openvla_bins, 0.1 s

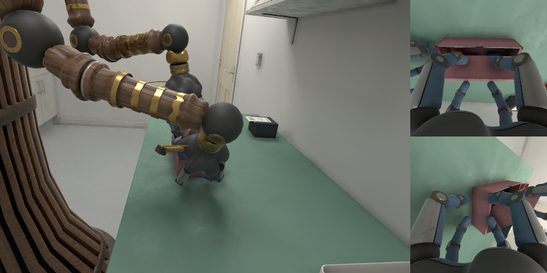R -32 85 730, -23 39 89, 59 -67 45, 64, tips 0 -42 179, 42 0 179, 0 42 179, -42 0 178. L -57 -34 838, 12 91 40, -85 -12 52, 76, tips 0 48 179, 50 2 180, -1 -48 179, -48 -1 179. Base. Camera 1266, 9 -93 -36

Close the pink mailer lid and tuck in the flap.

128 128 128 128 128 128 64 128 128 128 128 128 128 128 128 128 128 128 128 128 128 129 128 128 128 99 128 128 128 127 128 128 128 128 128 128 128 129 128 128 128
